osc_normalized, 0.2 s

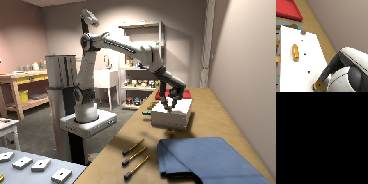R 648 77 120, 1 -1 -100, 53 85 0, 10, tips 20 45 176, 22 88 178, 10 64 89, -14 60 79, -31 59 73. Base. Camera 931 -649 385, -54 81 -24, 84 55 -2

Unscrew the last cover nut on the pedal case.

[0.004, 0.001, 0.002, 0.002, 0.005, 0.497, 1.00, 0.000, 0.000, 0.000, 0.000, 0.000, 0.000, 0.000, 0.000, 0.000, 0.000, 0.000, 0.000, 0.000, 0.000, 0.000, 0.000, 0.000, 0.000]
